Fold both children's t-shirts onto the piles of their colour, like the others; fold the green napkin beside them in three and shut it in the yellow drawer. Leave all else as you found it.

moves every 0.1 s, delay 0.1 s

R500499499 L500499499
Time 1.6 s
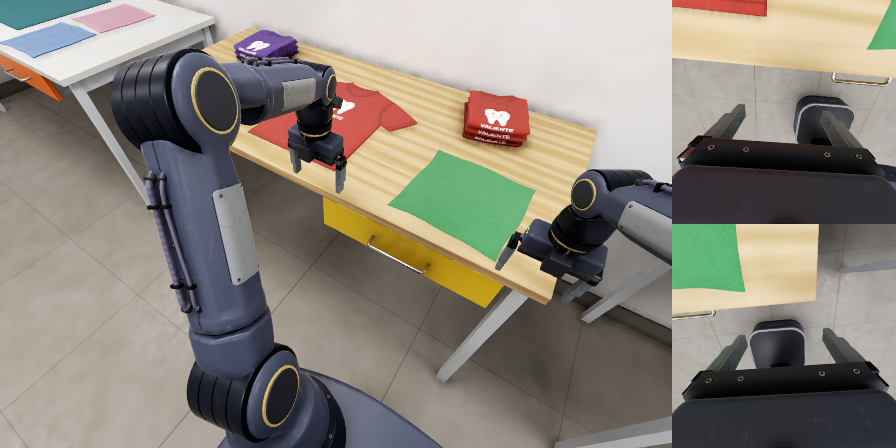C551 R593639326500600500583500444110e592549254 L491633390500600500583500444110e462546323 E534551

E492498
E470495
E438489
E404483
E376477
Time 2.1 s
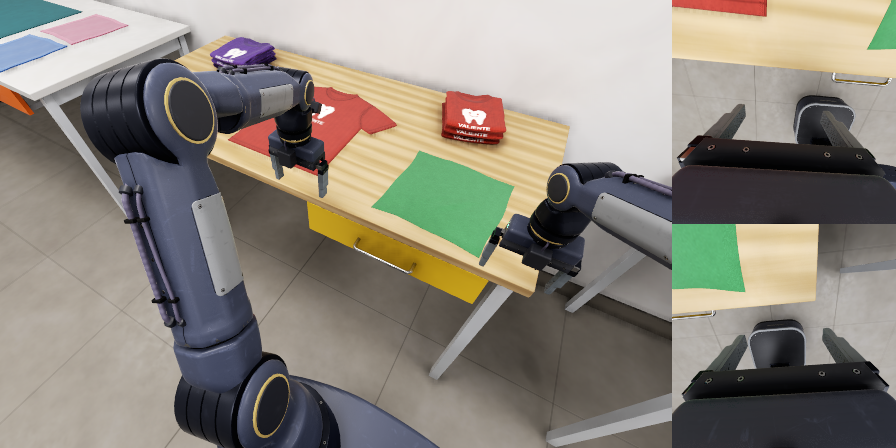C549 R578640339500600500590500457110e587549267 L467634387500600500590500457110e449547316 E525549

E357474
E350473
E355474
E370476
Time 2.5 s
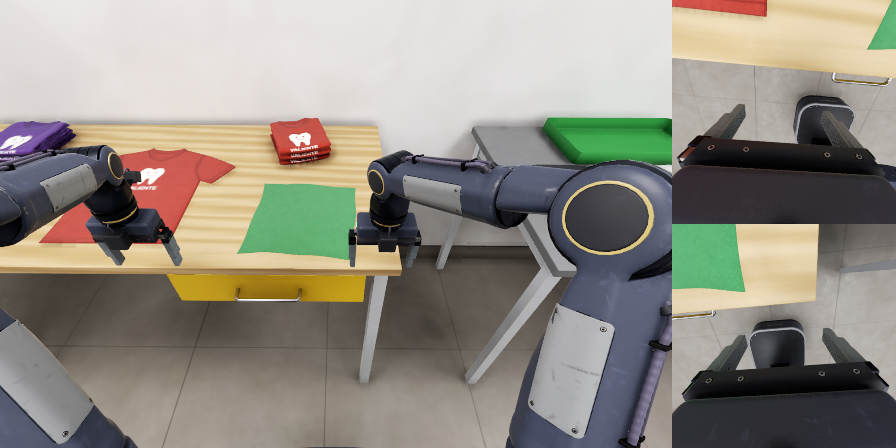C543 R504642362500600500599500515110e552551309 L385636340500600500599500515110e410549271 E491543

E396481
E431487
hold
hold
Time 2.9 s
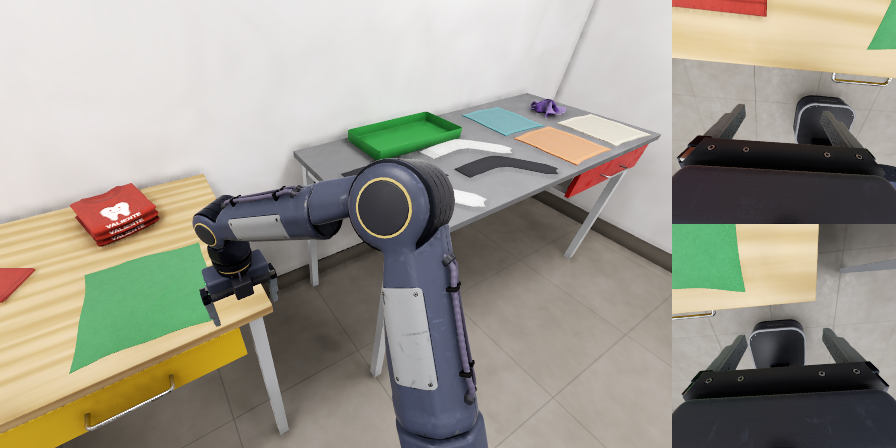C538 R449643351500600500584500554110e514553322 L350638282500600500584500554110e401550229 E467538

hold
hold
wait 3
E507500
E524500
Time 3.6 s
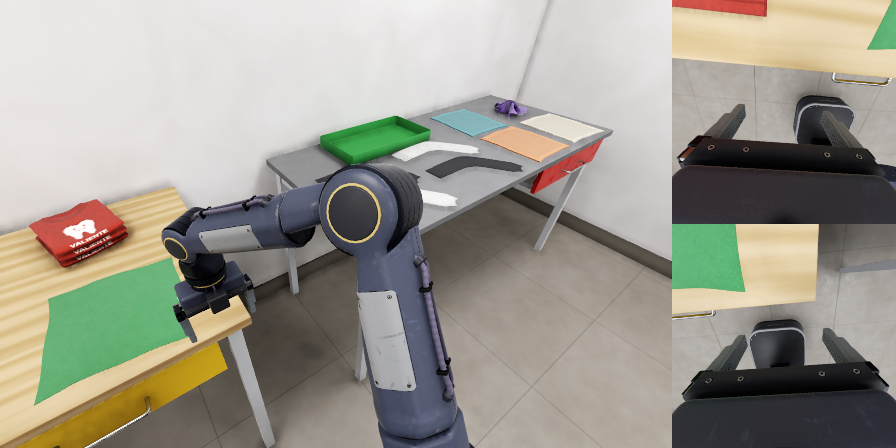C538 R445644350500600500582500557110e512553322 L348638277500600500582500557110e401550226 E465538

E551499
E581498
E610498
E635497
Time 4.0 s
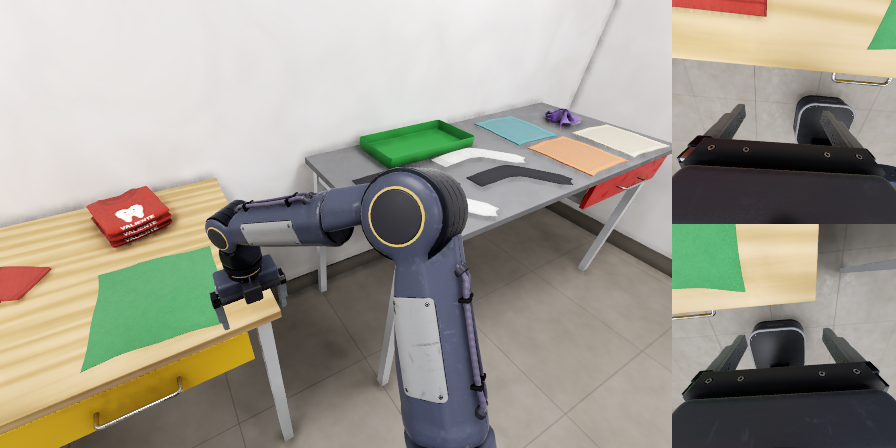C538 R481644360500600500595500531110e537553316 L368638318500600500595500531110e404551255 E481538

E654497
E666497
E669497
E666497
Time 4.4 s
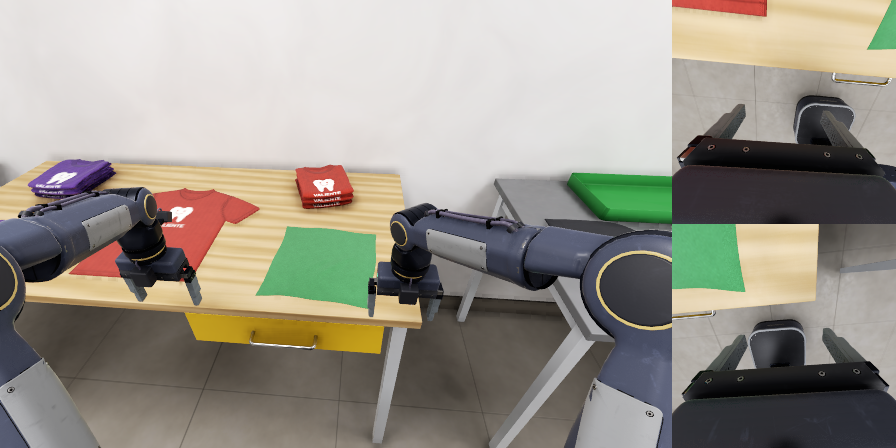C537 R558644349500600500596500473110e580553280 L440638377500600500596500473110e435551304 E515537

E657497
E640497
E616498
E588498
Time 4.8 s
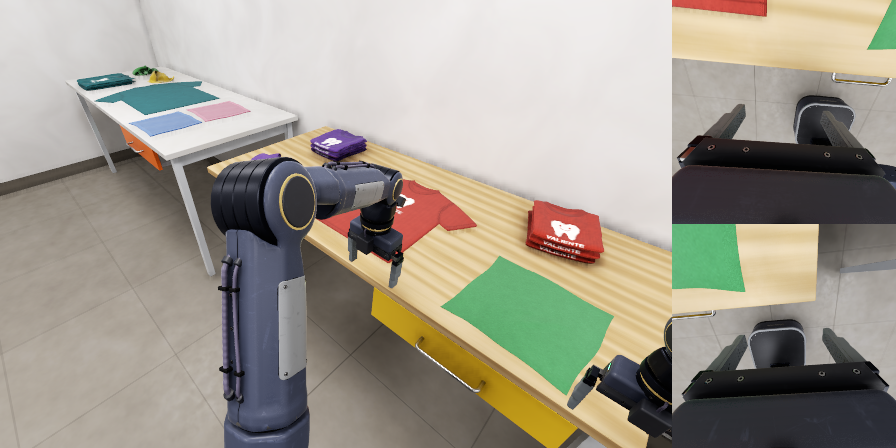C536 R620644288500600500559500420110e595554221 L544639382500600500559500420110e495551328 E553536

E557499
hold
hold
hold
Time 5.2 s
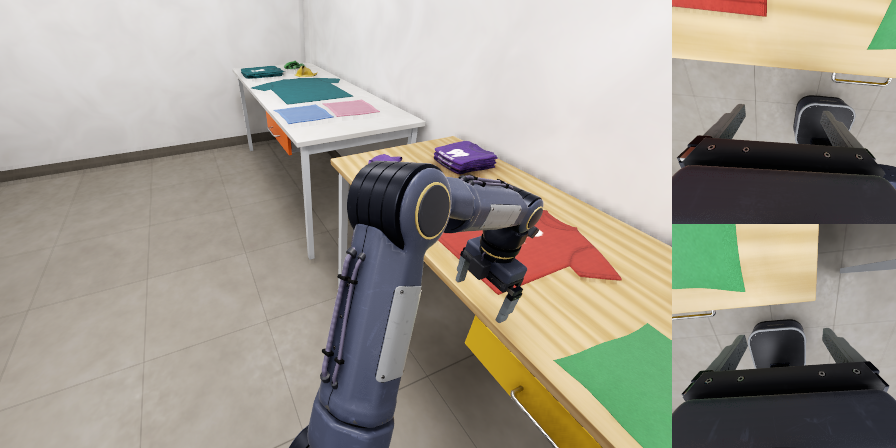C536 R631644257500600500538500407110e590554198 L581639367500600500538500407110e520551326 E567536

hold
hold
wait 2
E492504
E470514
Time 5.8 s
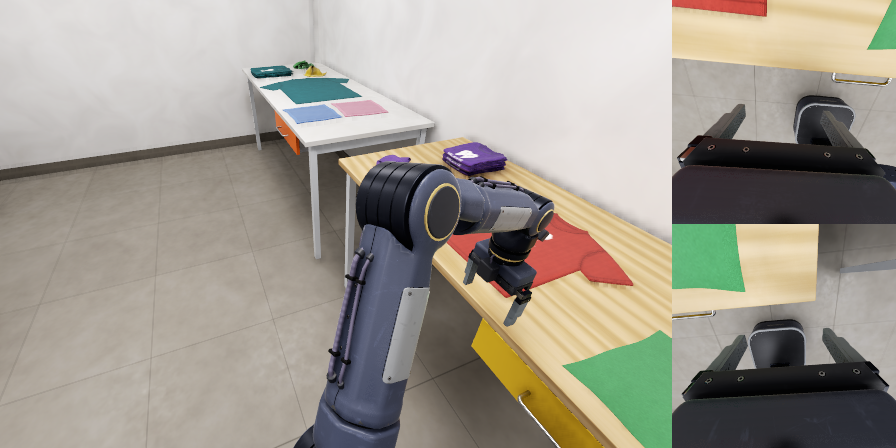C536 R631644256500600500538500407110e590554197 L581639367500600500538500407110e520551326 E568536

E438530
E405546
E377560
E359568
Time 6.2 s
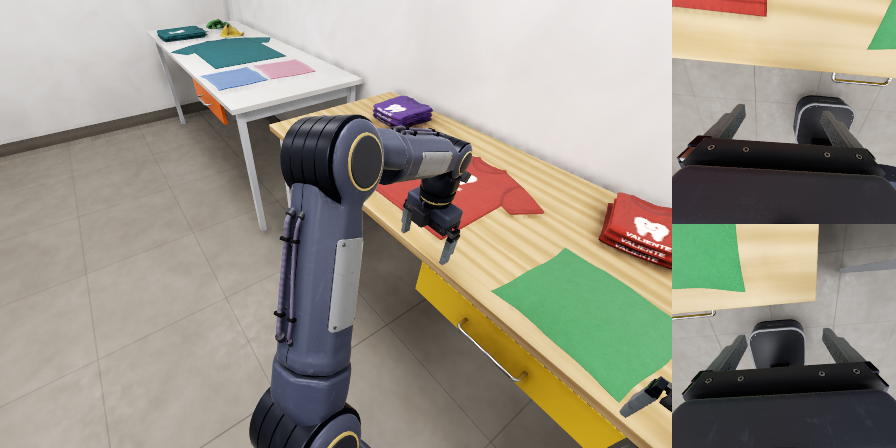C546 R614641300500600500566500425110e595550230 L530635387500600500566500425110e486548329 E548546

E351571
E354570
E371562
E399549
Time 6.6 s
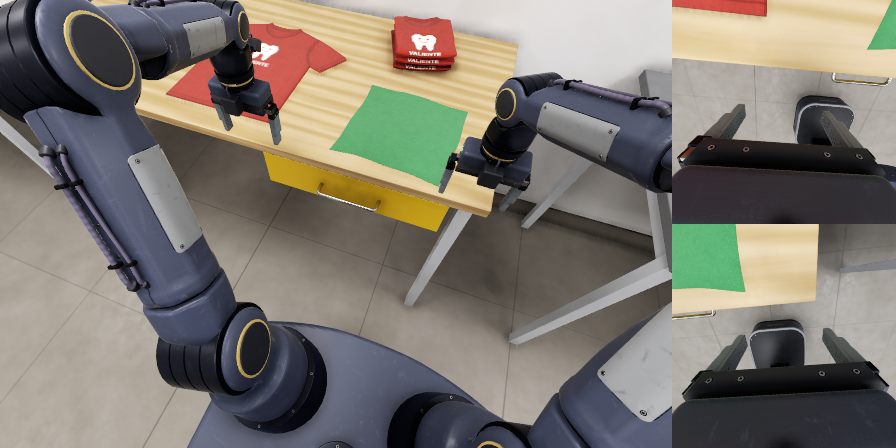C563 R553635356500600500597500477110e577545288 L434630379500600500597500477110e432542306 E513562

E435531
hold
hold
hold
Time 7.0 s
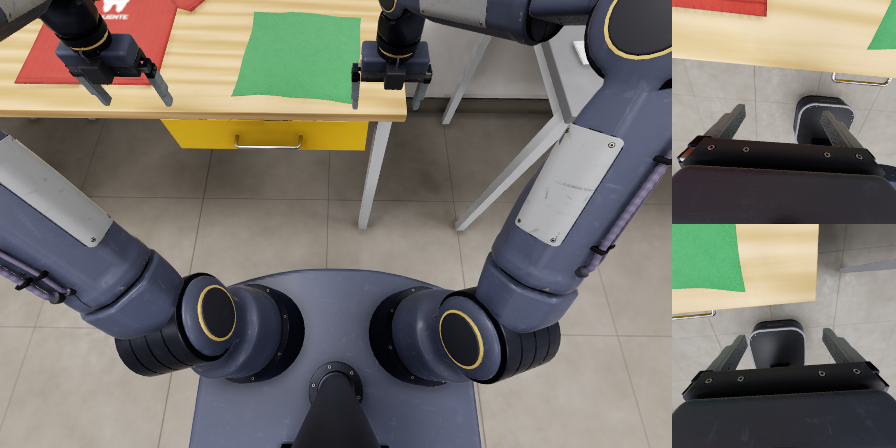C569 R525634366500600500600500499110e563543306 L404628363500600500600500499110e418541291 E500569

hold
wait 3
R501497499 L501497499
R501492499e500492501 L501491499e500492501
R500484499e500484501 L501483499e500484501
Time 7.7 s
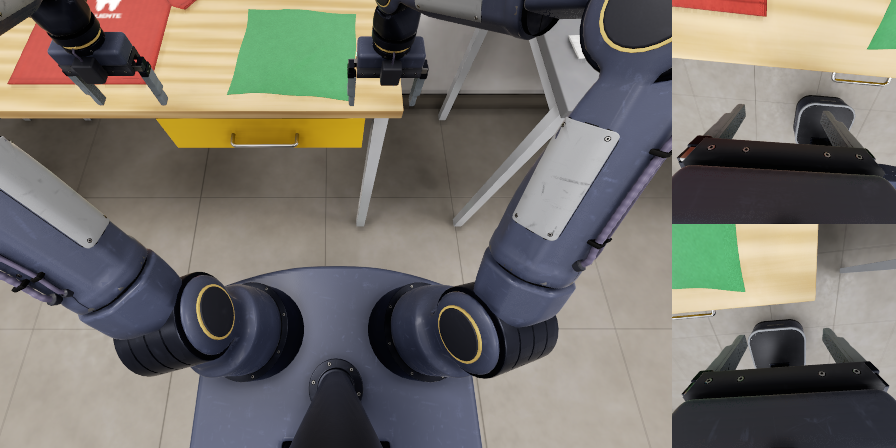C569 R524633366500600500600500500110e563543306 L403628362500600500600500500110e417540290 E500569

R500478499e500479501 L500477499e500479501
R501473499e500478499 L500473499e500479500
R501473499e500478499 L500473499e500479500
R500477499e500480500 L501477499e500479501
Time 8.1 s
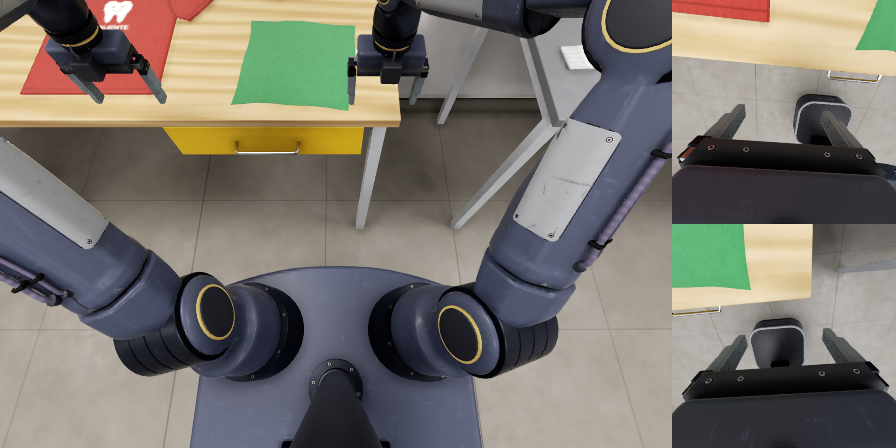C569 R524632366500600500600500500110e563543305 L403626362500600500600500500110e417540290 E500569

R500479499e500480501 L501479499e500480502
R501480499e500480501 L501480499e500480502
R501480499e500480501 L501480499e500480502
R501478499e499479501 L501477499e500479501
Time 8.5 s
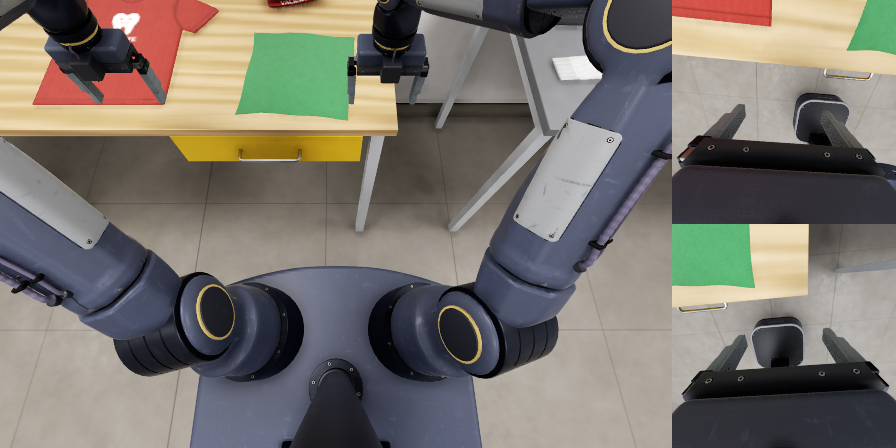C569 R524632366500600500600500500110e563543305 L403626362500600500600500500110e418540290 E500569

R500479499e499480501 L500478499e500479501
R500479499e500480501 L500479499e500480501
R500481499e500481502 L501481499e500481502
R501485499e499481503 L501485499e499481503
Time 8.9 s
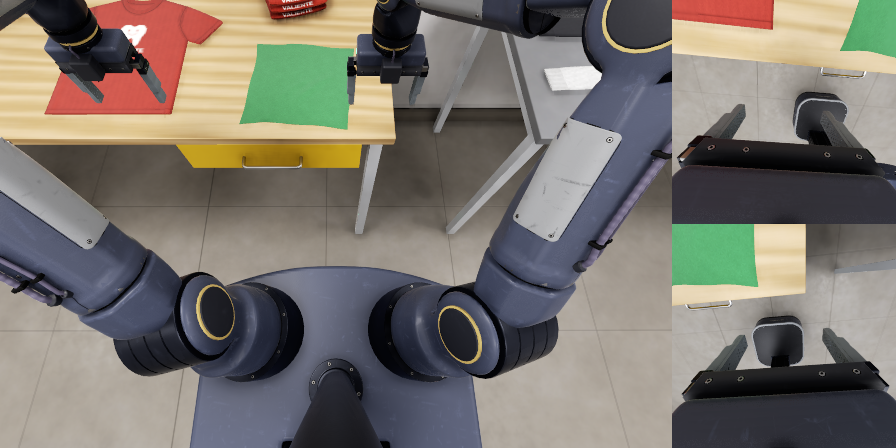C569 R524632366500600500600500500110e563543305 L403626362500600500600500500110e418540290 E500569

R501493499 Le499489503
L500498499
hold
hold
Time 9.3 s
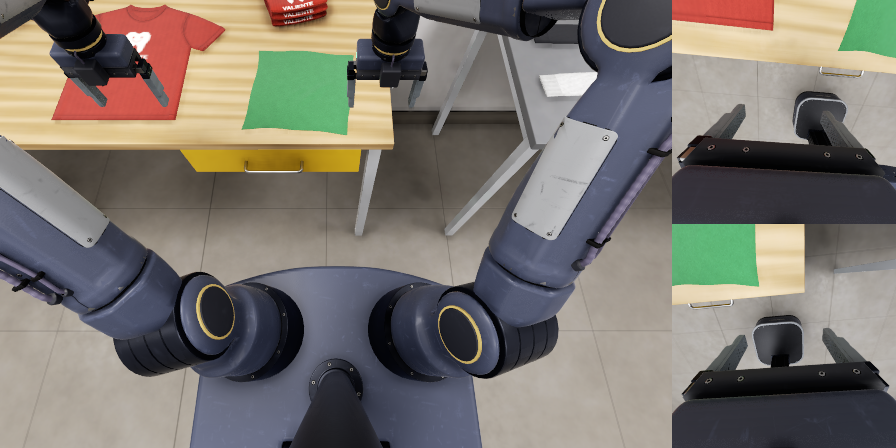C569 R524634366500600500600500500110e563543306 L403629362500600500600500500110e417541290 E500569

hold
L501498499
B501502500
B504508500
B509514500
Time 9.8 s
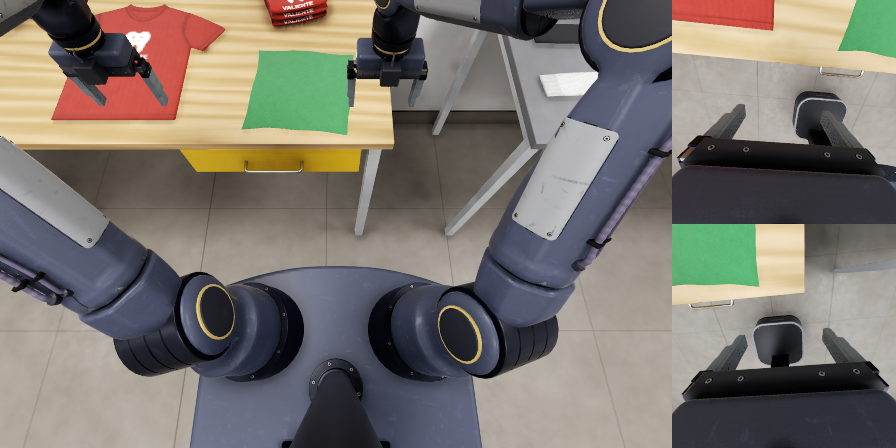C569 R524634366500600500600500500110e562543307 L403628362500600500600500500110e416541291 E500569

B513521500
B516527501
B519533501
B522538500
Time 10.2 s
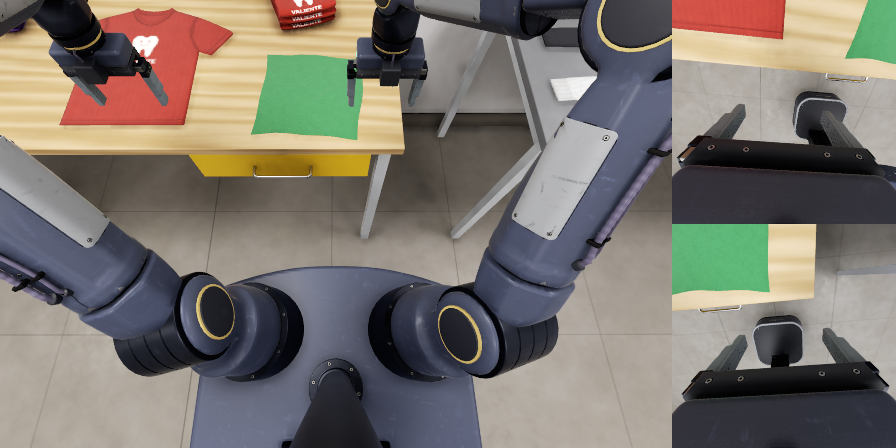C569 R524634367500600500600500500110e561543307 L403628362500600500600500500110e415541292 E500569

B526544500
B529549501
B531553501
B532556501
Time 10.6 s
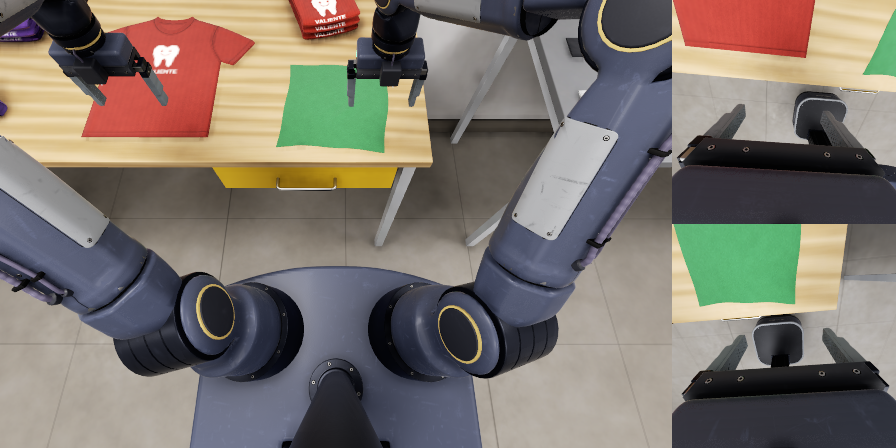C569 R524634366500600500600500500110e560543308 L403628362500600500600500500110e414541292 E500569

B534559501
B536561501
B536561500
B537563500
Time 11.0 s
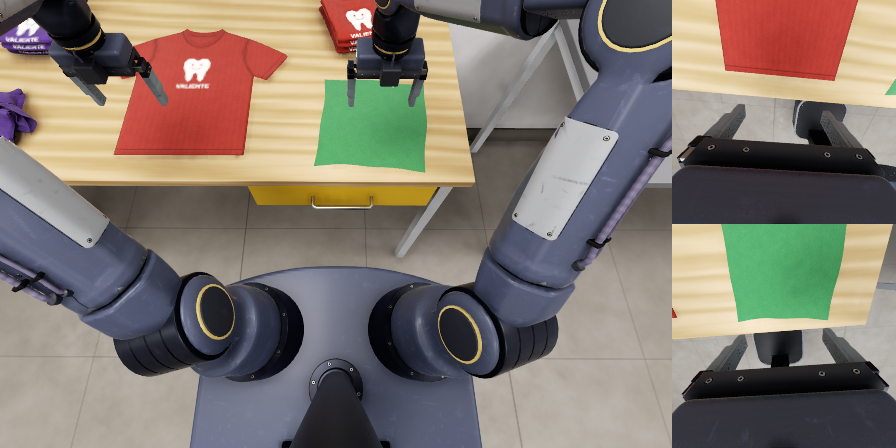C569 R524634366500600500600500500110e559543308 L403628362500600500600500500110e414541293 E500569

B537563501
B537563501
B536562501
B535560501
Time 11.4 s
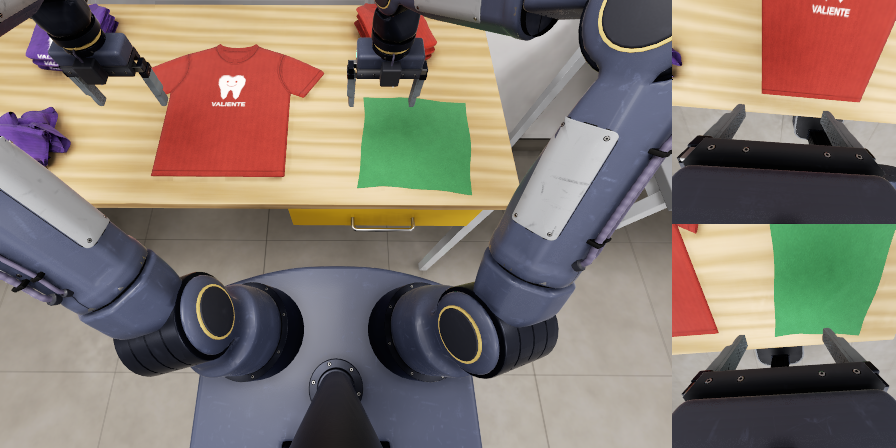C569 R524634366500600500600500500110e560543308 L403628362500600500600500500110e414541292 E500569

B534557501
B532554501
B529551500
B526546500
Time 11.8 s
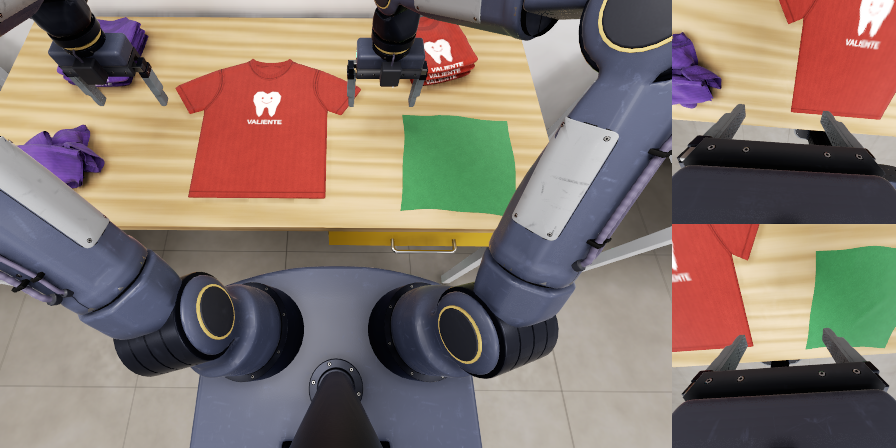C569 R524634366500600500600500500110e561543307 L403628362500600500600500500110e415541291 E500569

B524542501
B521536501
B518531500
B515524500
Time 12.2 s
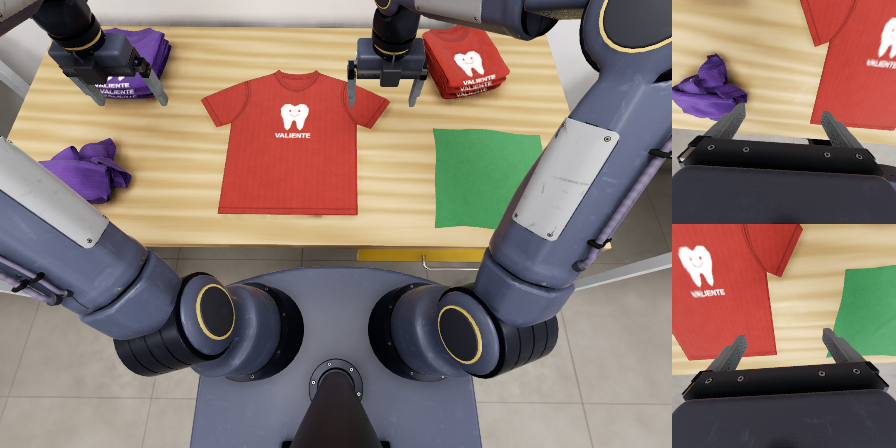C569 R524634366500600500600500500110e562543306 L403628362500600500600500500110e416541291 E500569

B511518500
B506511500
hold
hold
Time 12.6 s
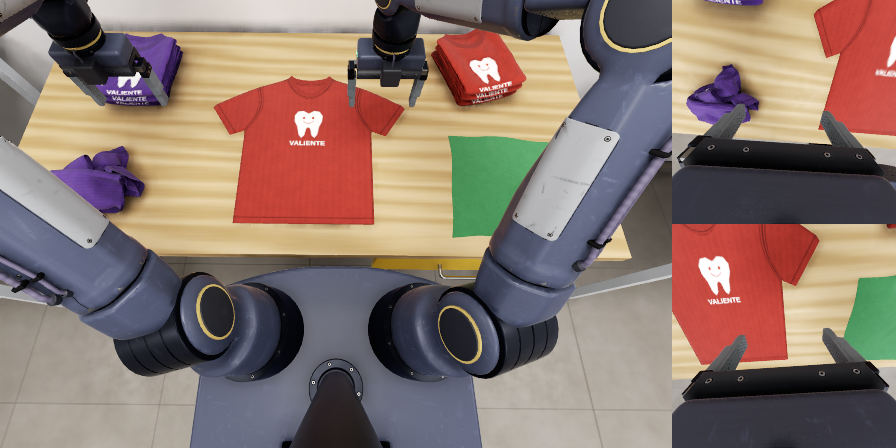C569 R524634366500600500600500500110e564543305 L404628362500600500600500500110e418540290 E500569

hold
hold
hold
hold
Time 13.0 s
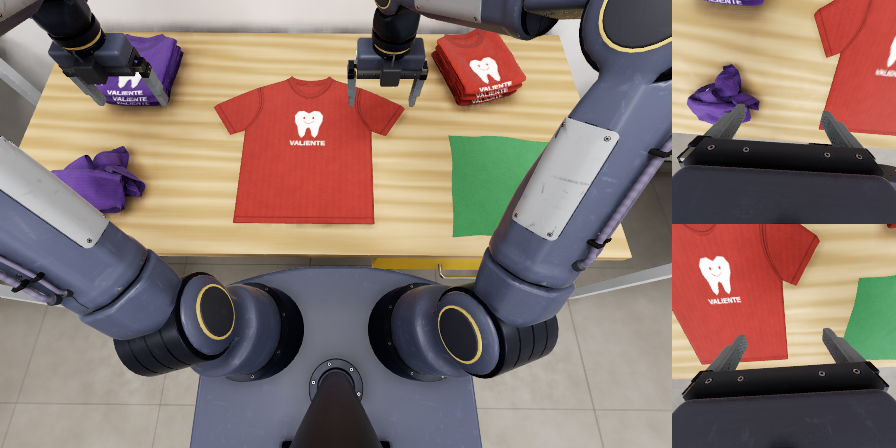C569 R524634366500600500600500500110e563543306 L403628362500600500600500500110e417541290 E500569

hold
E501499
E515487
E537467
E555450
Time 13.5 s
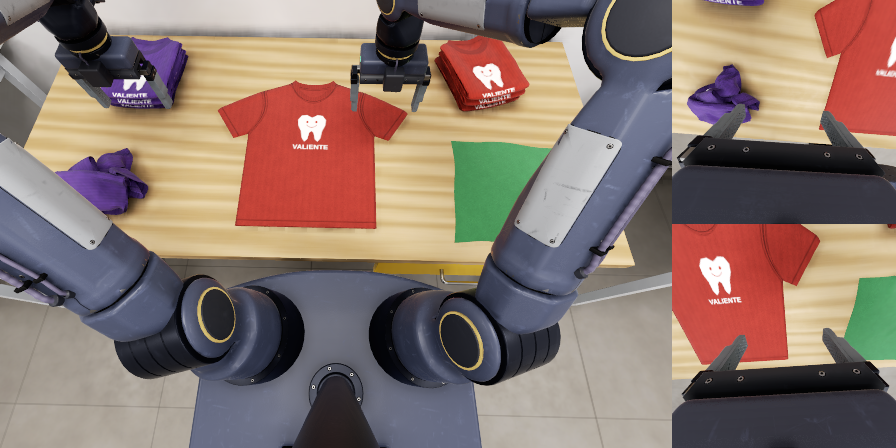C566 R531635364500600500600500494110e567544302 L410629366500600500600500494110e420541294 E503566

E554450
hold
hold
hold
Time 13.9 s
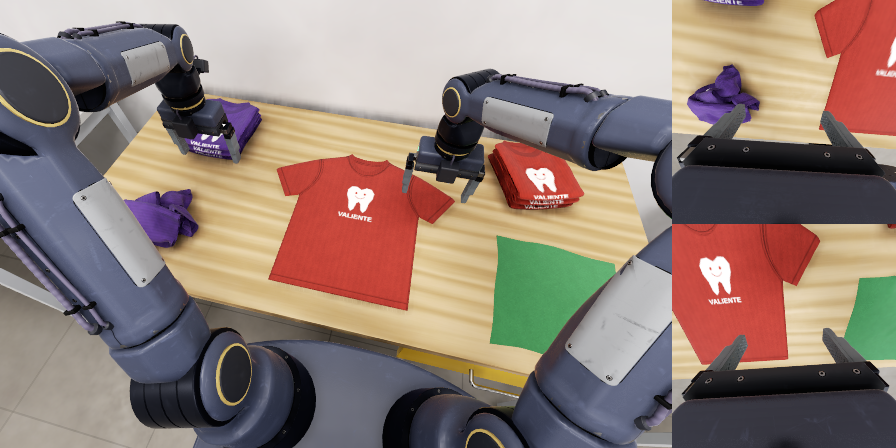C556 R554637354500600500597500476110e578547286 L436632378500600500597500476110e432544305 E514556

hold
hold
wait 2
R500502504501500500460 L508502494500500500460
R499505509502500500460 L516506488500500500460
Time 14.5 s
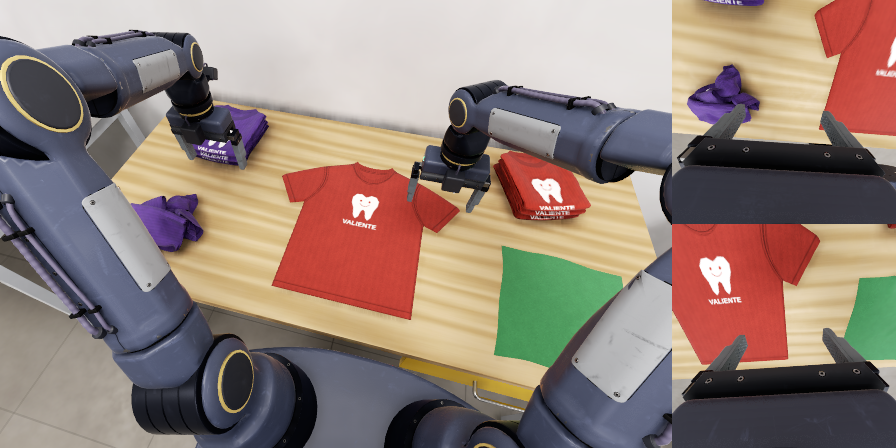C556 R555638354500600500597500476110e578547286 L438632378500600500597500476110e433544305 E514556

R499509515502500499460 L526510481500500500460
R498510519503500499500 L532512477
R498512521504500499500 L535513476500500500460
R498512521504500499460 L537514475500500500464
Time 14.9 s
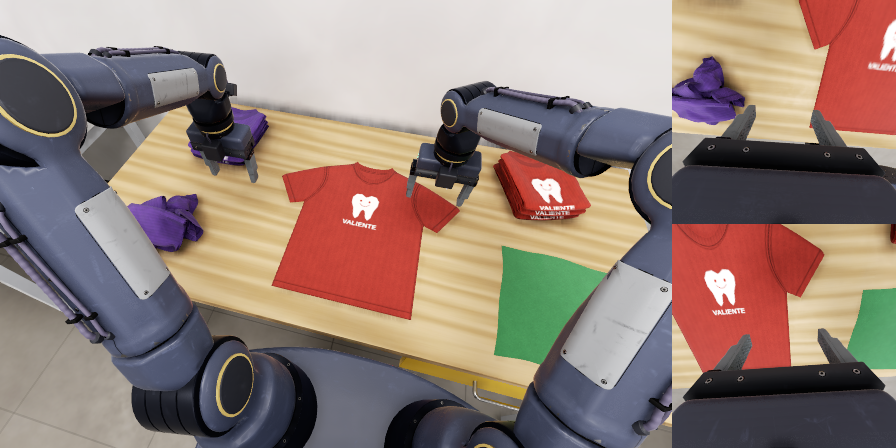C556 R554642362501600504597500476082e576551292 L450637369500600500597500476066e435542302 E514556

R498512522504500499462 L537514474
R498511522504500499500 L536514474
R497511522504500500500 L536514475
R497512521504501500500 L536514475500501500500
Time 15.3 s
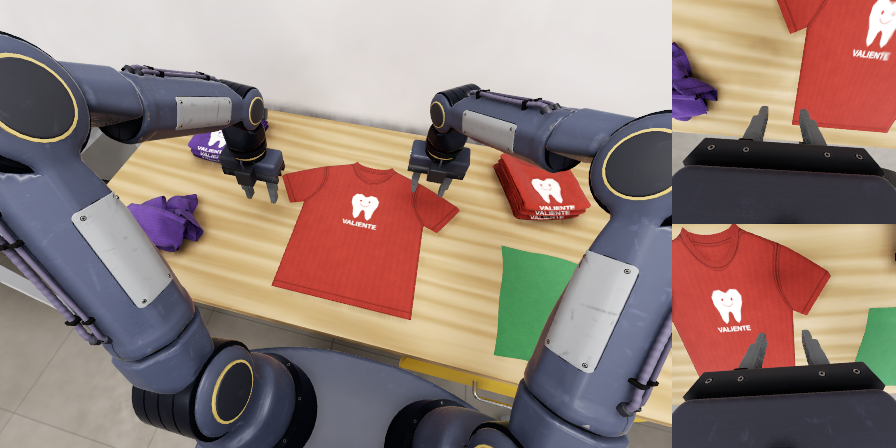C556 R553648372502600509597500476044e573556299 L465644359500600500597500476044e438540300 E514556

R498512521504501499500 L535514475
R498512522504500499500 L536514474
R498511521504500499500 L535514475
R498511521504500499500 L536514475
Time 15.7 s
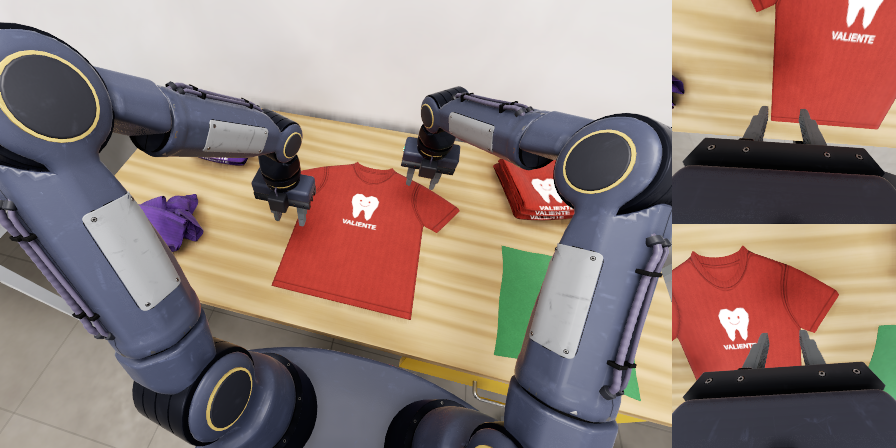C556 R552653381504599514597500475044e570562305 L480650349500600500597500475044e444540302 E514556

R497511521504500499500 L536514475
R497512521503500499500 L536514475
R497512521503500499500 L535514475
R497511521504500499500 L535514475
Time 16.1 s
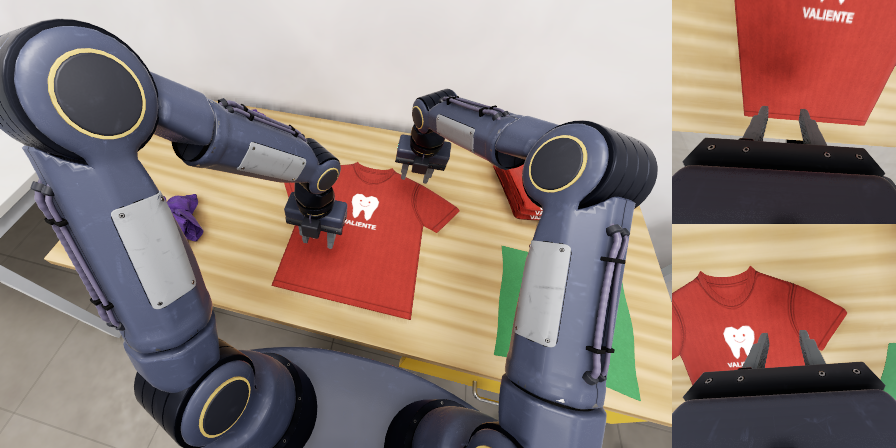C556 R550659392505598519597500475044e567569311 L497657337499600500597500475044e453540305 E514556

R497511522504500499500 L536514475
R498511521504500499500 L535514476
R498512521504500499500 L535514475
R498513521504500500500 L534515475
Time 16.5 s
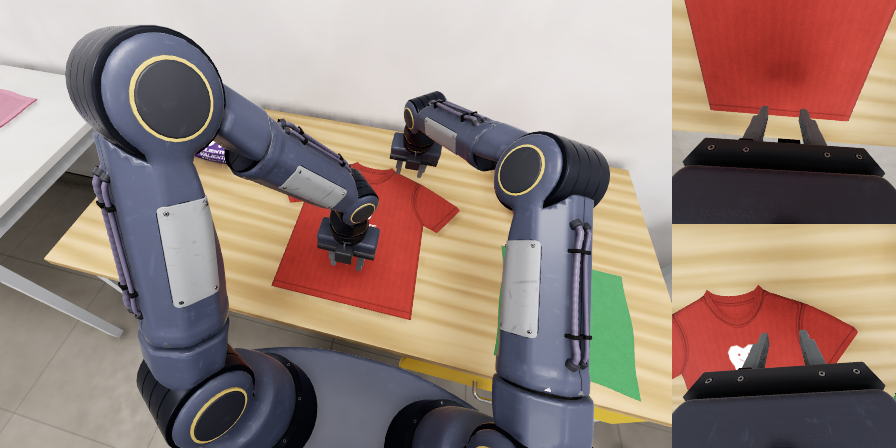C556 R549663400507597523597500475044e563577316 L510663328499600500597501475044e467542308 E514556

R497518519503500500500 L531521477
R499523516502500500500 L525526481
R499527512 L519529485
R499526508 L513527488
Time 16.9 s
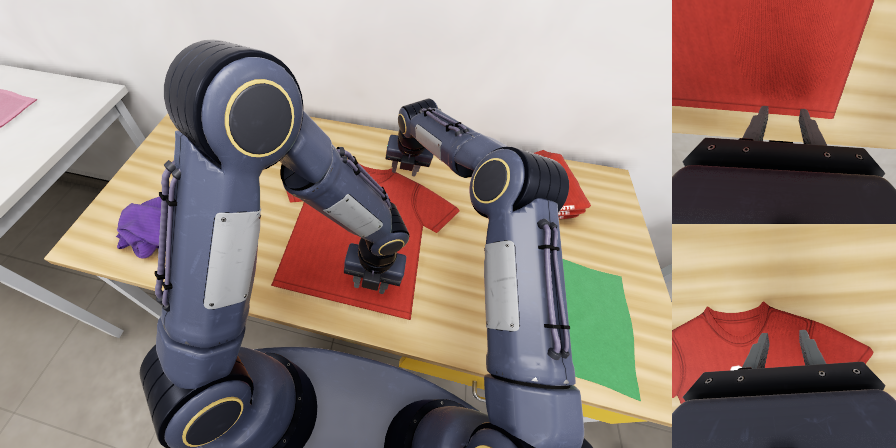C556 R549673408507596526597500475044e560588321 L521673320499600500597501475044e483547309 E514556

R499521505 L509522491
R499514504 L505515494
R499507501 L502508496
R500502499 L501502498
